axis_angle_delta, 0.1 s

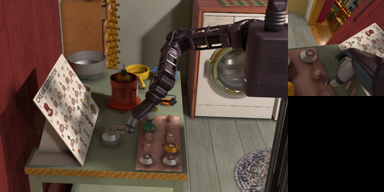R 481 32 81, 1 1 -100, 86 50 1, 68, tips 13 -1 104, 19 80 105, 5 79 105, -9 33 56, -18 33 50. Base. Camera 418 1341 892, 4 -89 -45, -100 -5 2

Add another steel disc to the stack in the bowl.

position: -1.6 5.0 -1.6; rotation: 0.67 -0.69 0.27 0.1; gripper: 6.8; thumb: 0.0 -0.1 0.0; index: 0.0 0.0 0.0; middle: 0.0 0.0 0.0; ring: 0.0 0.0 0.0; little: 0.0 0.0 0.0
base: 0.0 0.0 0.0
